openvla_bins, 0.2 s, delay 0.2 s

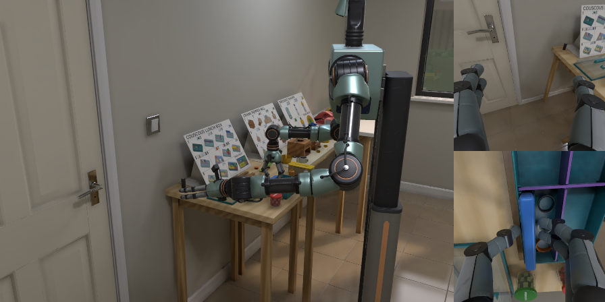R 228 136 2079, 3 96 27, 84 13 -52, 26, tips 0 -22 145, 12 21 146, -12 21 147. L -93 137 1496, -60 9 79, 78 -16 61, 126, tips 0 75 145, 12 -74 147, -12 -74 147. Base. Camera 1661, -1 -95 -30

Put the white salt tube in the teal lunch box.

129 114 124 131 128 131 63 128 127 128 128 129 128 128 129 128 128 128 128 128 128 128 255 128 128 128 128 128 128 128 128 128 128 128 128
